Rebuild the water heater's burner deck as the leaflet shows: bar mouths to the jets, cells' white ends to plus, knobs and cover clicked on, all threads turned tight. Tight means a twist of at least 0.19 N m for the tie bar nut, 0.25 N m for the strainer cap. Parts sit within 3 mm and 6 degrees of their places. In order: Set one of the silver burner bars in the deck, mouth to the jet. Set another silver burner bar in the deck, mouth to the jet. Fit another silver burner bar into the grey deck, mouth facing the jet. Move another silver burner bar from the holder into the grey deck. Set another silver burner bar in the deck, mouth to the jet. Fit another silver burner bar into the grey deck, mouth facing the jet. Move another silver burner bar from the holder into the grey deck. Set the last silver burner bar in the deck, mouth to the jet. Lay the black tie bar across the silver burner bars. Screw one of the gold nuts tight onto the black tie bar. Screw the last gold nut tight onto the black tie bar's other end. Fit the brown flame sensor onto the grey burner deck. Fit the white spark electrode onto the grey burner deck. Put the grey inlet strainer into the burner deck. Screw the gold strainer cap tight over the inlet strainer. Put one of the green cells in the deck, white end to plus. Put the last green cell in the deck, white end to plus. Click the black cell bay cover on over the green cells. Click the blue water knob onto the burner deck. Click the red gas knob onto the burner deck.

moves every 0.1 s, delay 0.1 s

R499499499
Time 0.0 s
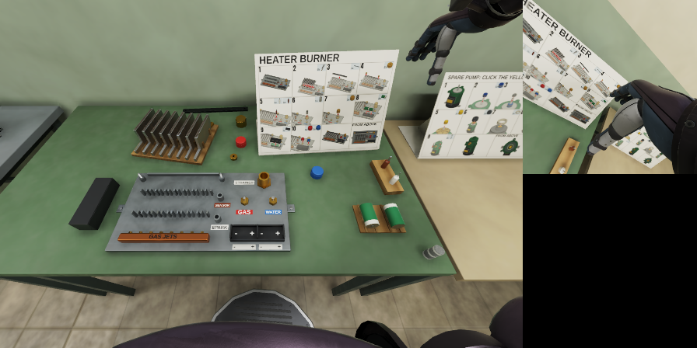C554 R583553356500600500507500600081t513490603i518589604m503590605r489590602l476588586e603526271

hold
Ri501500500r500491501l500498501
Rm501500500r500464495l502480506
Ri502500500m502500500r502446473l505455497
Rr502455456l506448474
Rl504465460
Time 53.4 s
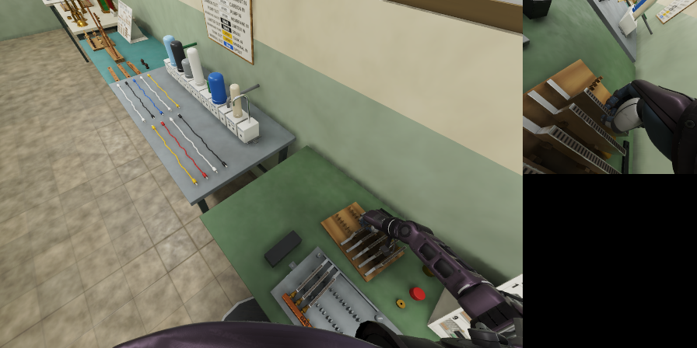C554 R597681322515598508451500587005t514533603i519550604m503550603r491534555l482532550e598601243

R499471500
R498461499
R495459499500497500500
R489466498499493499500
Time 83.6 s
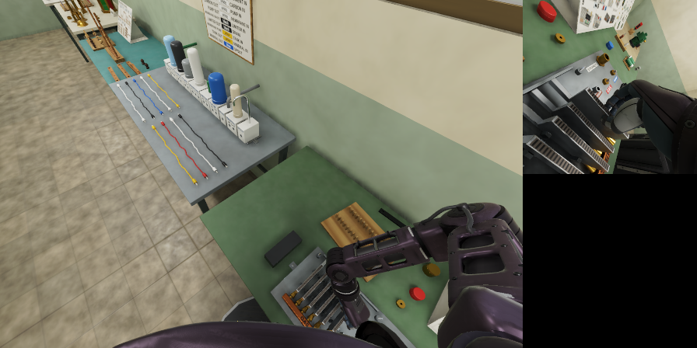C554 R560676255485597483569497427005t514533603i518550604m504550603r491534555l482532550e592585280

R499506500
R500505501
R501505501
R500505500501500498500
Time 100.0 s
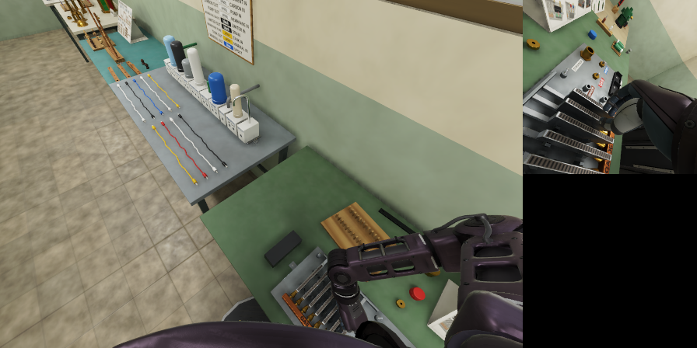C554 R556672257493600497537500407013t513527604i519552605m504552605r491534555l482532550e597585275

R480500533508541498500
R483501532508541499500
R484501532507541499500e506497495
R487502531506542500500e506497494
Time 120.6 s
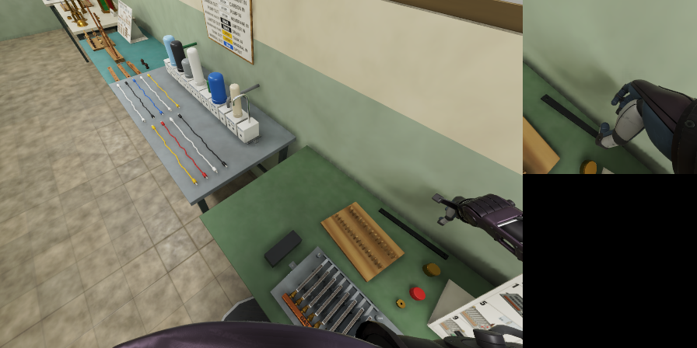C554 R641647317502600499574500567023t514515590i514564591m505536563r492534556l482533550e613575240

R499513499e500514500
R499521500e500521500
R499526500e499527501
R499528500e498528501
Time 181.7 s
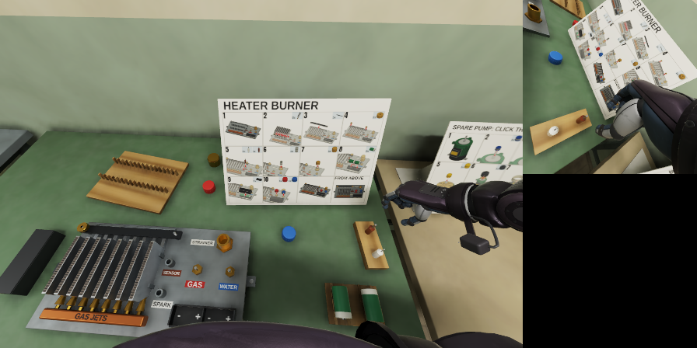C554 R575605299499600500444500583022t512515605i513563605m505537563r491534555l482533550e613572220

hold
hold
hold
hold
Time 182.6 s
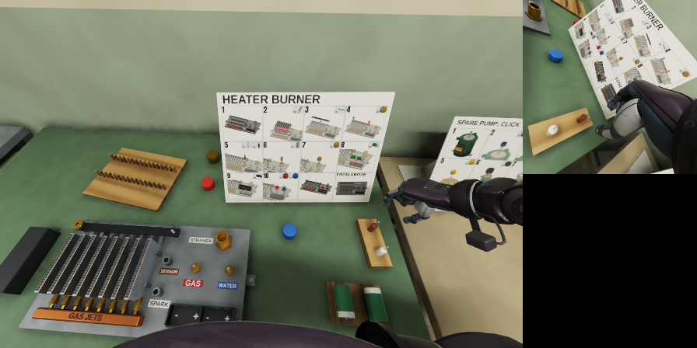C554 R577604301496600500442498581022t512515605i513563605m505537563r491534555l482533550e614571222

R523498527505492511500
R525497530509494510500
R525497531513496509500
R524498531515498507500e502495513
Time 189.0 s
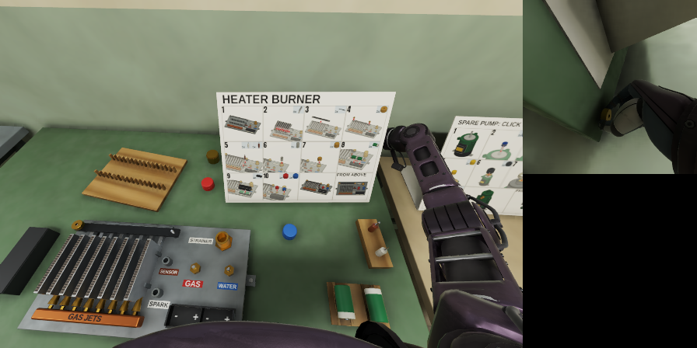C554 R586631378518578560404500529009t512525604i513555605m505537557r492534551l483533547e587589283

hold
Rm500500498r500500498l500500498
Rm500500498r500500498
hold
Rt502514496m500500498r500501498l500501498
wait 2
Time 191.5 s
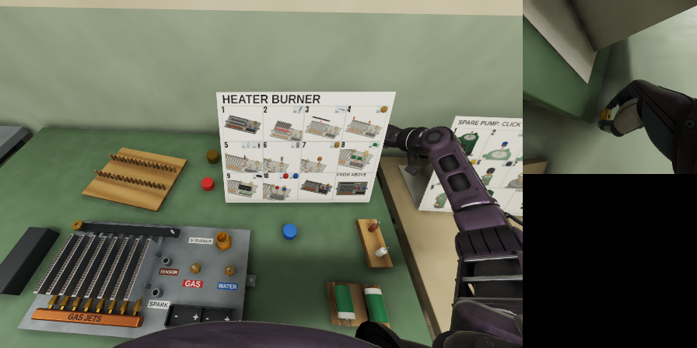C554 R595620368518576563411485543010t513524604i513555605m505538553r492534548l483532546e599589267

R512488451511497509500
R506488446511493505500
R501487446510490502500
R497487446507489499500
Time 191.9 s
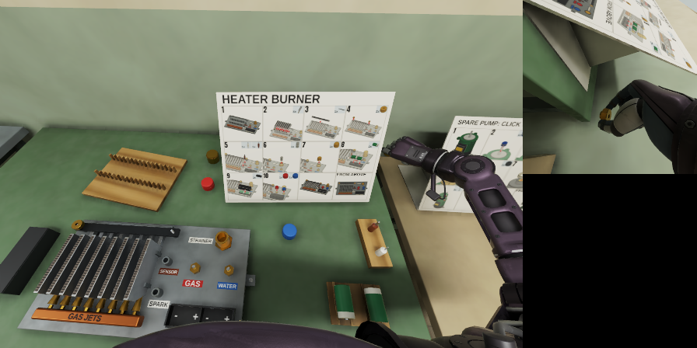C554 R598616350507567574410472535010t513524604i513555605m505538553r492534548l483532546e606590246

R495486447505489497500e512487451
R491485448502488495500e511481456
R487483451499487494500
R481483454495487492500
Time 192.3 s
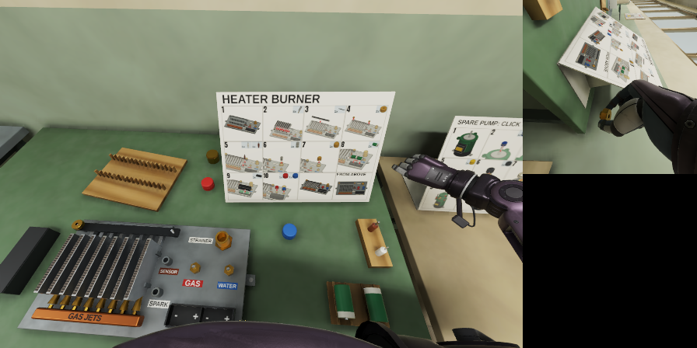C554 R594610330500564577405476520010t513524604i513555605m505538553r492534548l483532546e610584229

R478484458491488490500
R477487464490490489500
R479489470490492490500
R484492475491495491500
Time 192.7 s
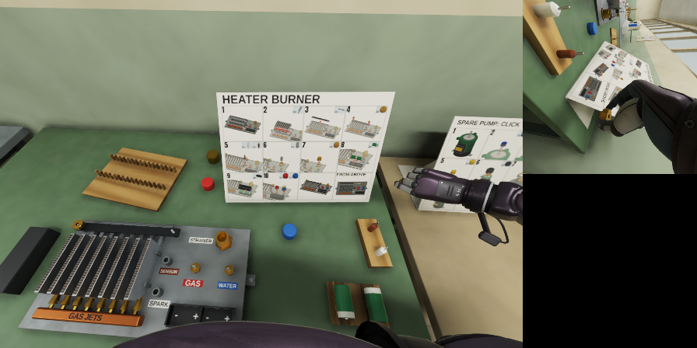C554 R586605316499572569401490509010t513524604i513555605m505538553r492534548l483532546e612576220

R489494480493497491500
R493496486495499493500
R496497491497500496500
hold
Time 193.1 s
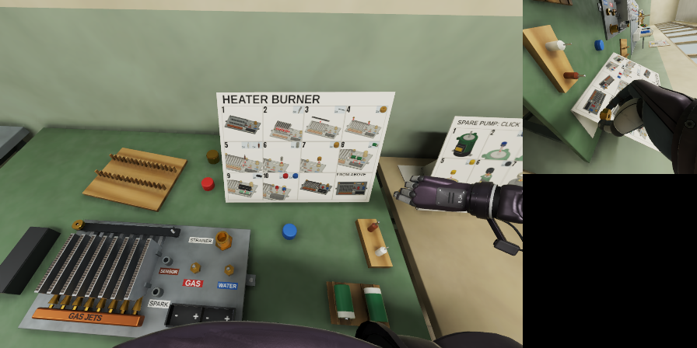C554 R583603309504577564400500507010t513524604i513555605m505538553r492534548l483532546e612574217

hold
R499500500
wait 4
R499500501
hold
hold
R498499501
hold
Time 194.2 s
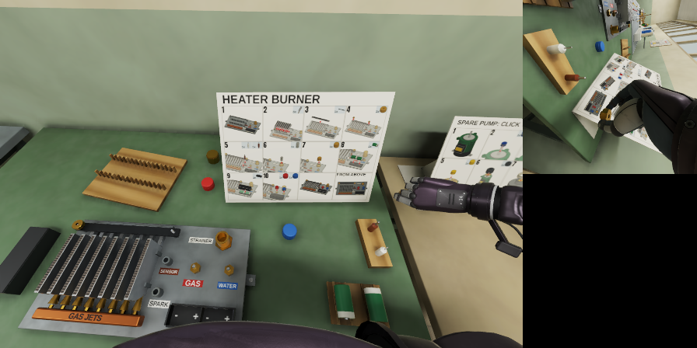C554 R583603309504577563400500507010t513524604i513555605m505538553r492534548l483532546e612574217

hold
R499500500 B498501500
B491505500
B482511500
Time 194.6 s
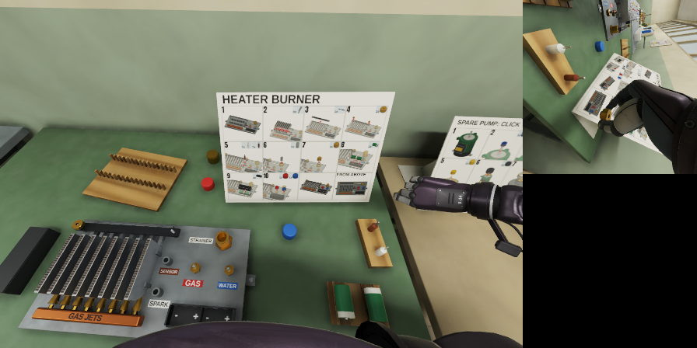C554 R583603309504577563400500507010t513524604i513555605m505538553r492534548l483532546e611574216

R498498497500500499500 B472517499
R497498497 B463522499
B454527499
B448531499
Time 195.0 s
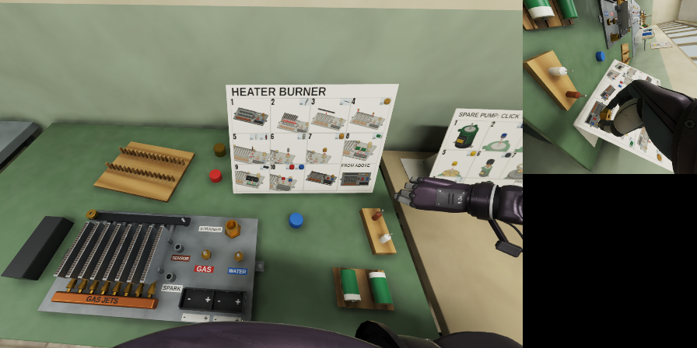C554 R583603309505578563400500507010t513524604i513555605m505538553r492534548l483532546e610574214

B444533498
B442535498
B440536498
B440535498
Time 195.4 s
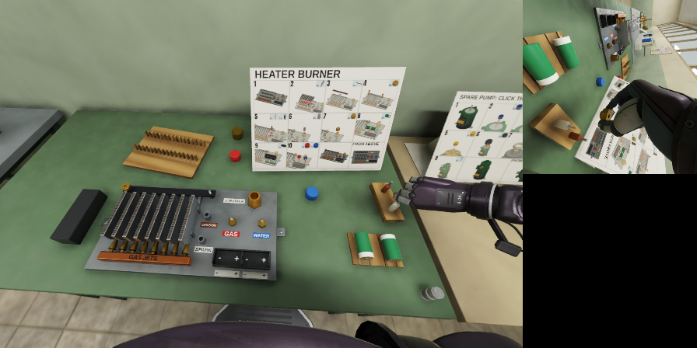C554 R583603309505577563400500507010t513524604i513555605m505538553r492534548l483532546e610574214

B442534498
B446532499
B452529499
B459524499
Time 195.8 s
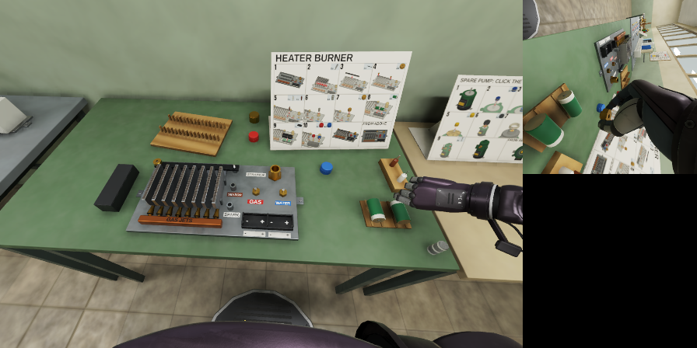C554 R583603309505577563400500507010t513524604i513555605m505538553r492534548l483532546e611574216

B467519499
B476514499
B486509500
hold
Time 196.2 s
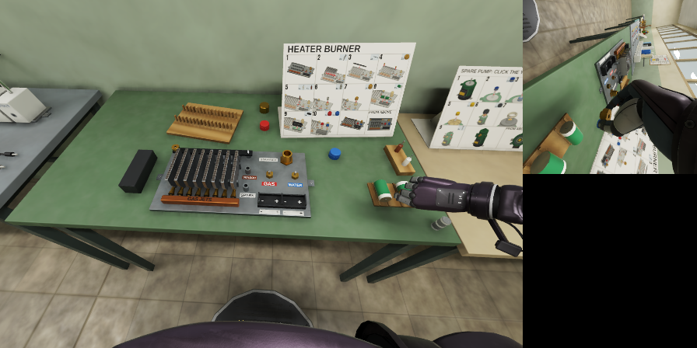C554 R584603310505577563400500507010t513524604i513555605m505538553r492534548l483532546e612574218

hold
hold
hold
hold
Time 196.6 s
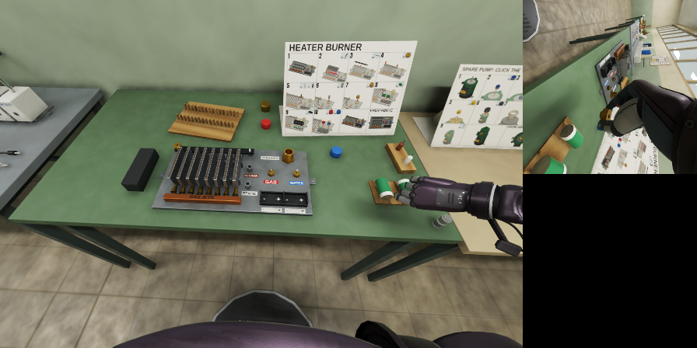C554 R583603309505577563400500507010t513524604i513555605m505538553r492534548l483532546e612574217

R495498501501497500500
R491496504502494501500
R482493508503487502500
R474489510505482503500
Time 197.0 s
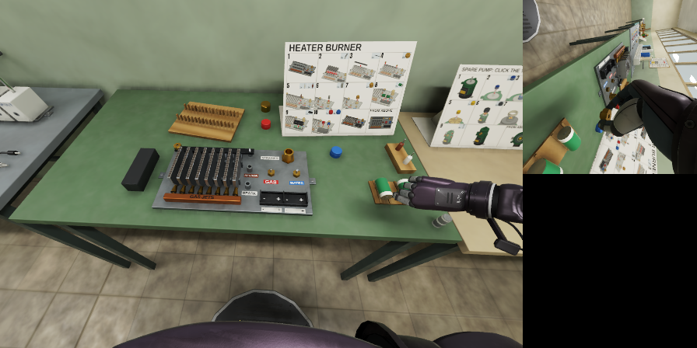C554 R581602310501576565400500502010t513524604i513555605m505538553r492534548l483532546e613573220

R468485513508477504500
R465483514512476505500
R466482515516478507500e506478526
R468484515518484509500e503490519
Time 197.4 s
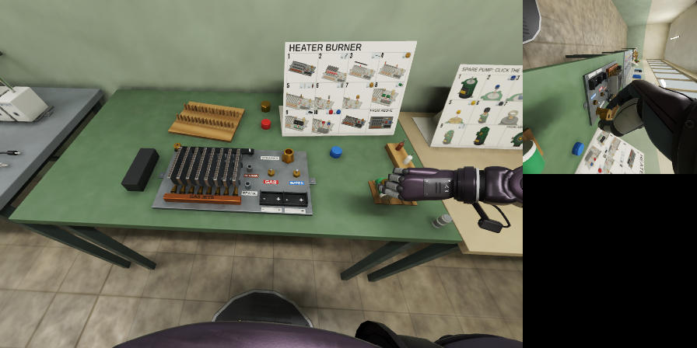C554 R569597315478568570404496473010t513524604i513555605m505538553r492534548l483532546e616565230

R470492518518494513500e496521512
R468501522516503517500e489548508
R462507527510508521500
R456510531503508522500
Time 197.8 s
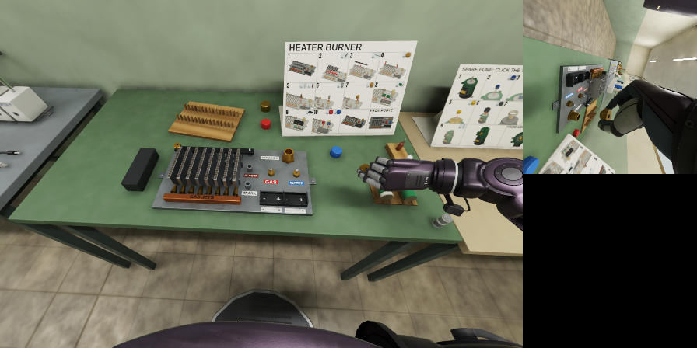C554 R557594323463546581407487466010t513524604i513555605m505538553r492534548l483532546e613577235

R451507533495503520500
R449504533489499516500
R449502533485494511500
R450502533483491507500e474510559
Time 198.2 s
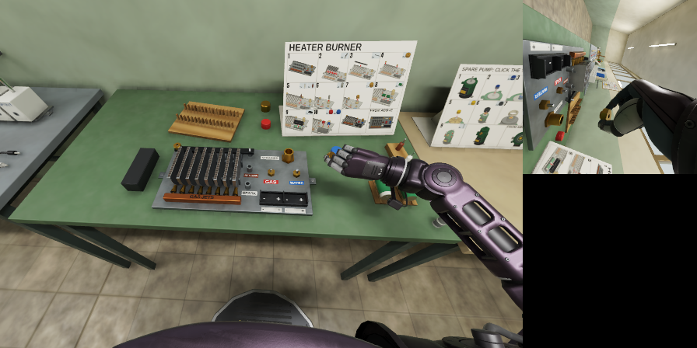C554 R539596335456543579412462471010t513524604i513555605m505538553r492534548l483532546e604592251

R450504534481489501500
R450506536480488495500
R452510536481488488500
R453514535484487483500
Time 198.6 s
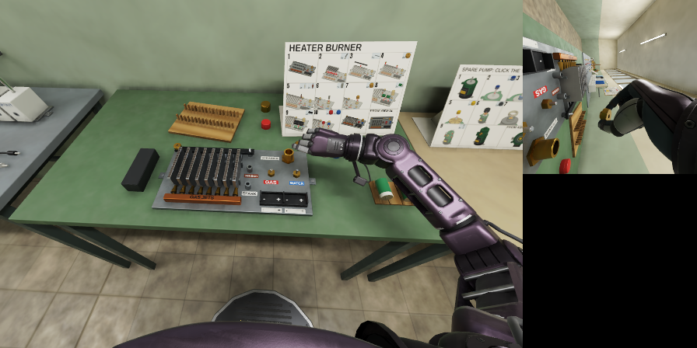C554 R521599347446559559416455468010t513524604i513555605m505538553r492534548l483532546e591591276

R456518532490486479500
R459520528497484477500e449473554
R462520523505484479500e452476542
R466518519511484483500e455482531
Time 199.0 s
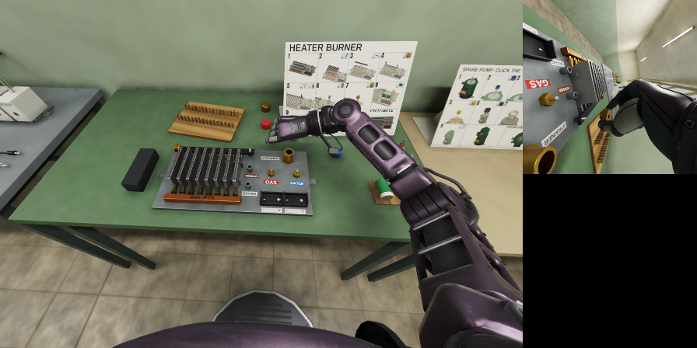C554 R505607359454579542414474456010t513524604i513555605m505538553r492534548l483532546e573582297

R470516514513485488500
R474514511512486491500
R479515507509490493500
R483516504506494495500
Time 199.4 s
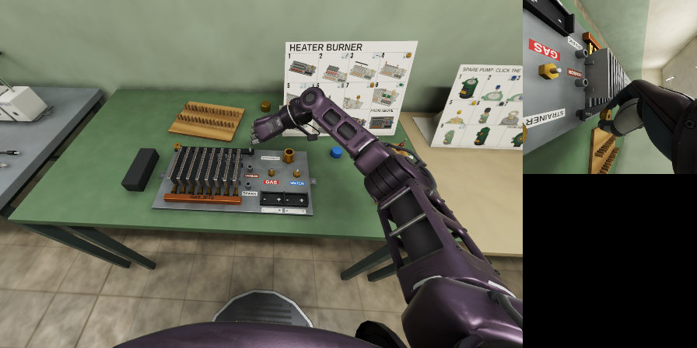C554 R495613365458579545422495437010t513524604i513555605m505538553r492534548l483532546e558579304

R488515501
R493511499
R496505499501500500500
hold
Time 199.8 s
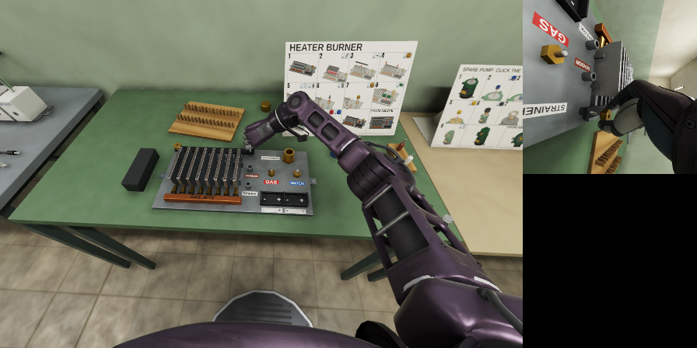C554 R491619366459578546425499434010t513524604i513555605m505538553r492534548l483532546e555580304

hold
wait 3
R500499498
hold
hold
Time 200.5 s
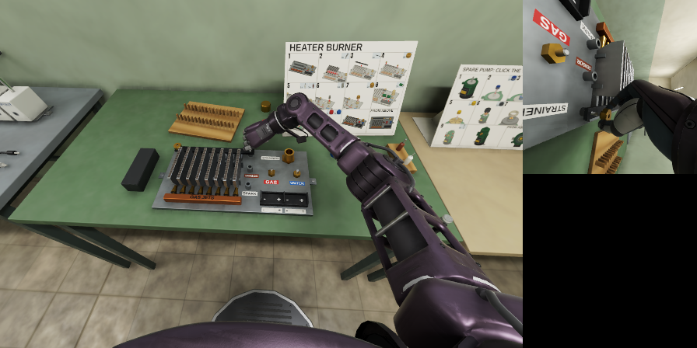C554 R491619365459578547425500434010t513524604i513555605m505538553r492534548l483532546e555580304

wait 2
R500501498499500500500
R501503498
R500503499
R498503499
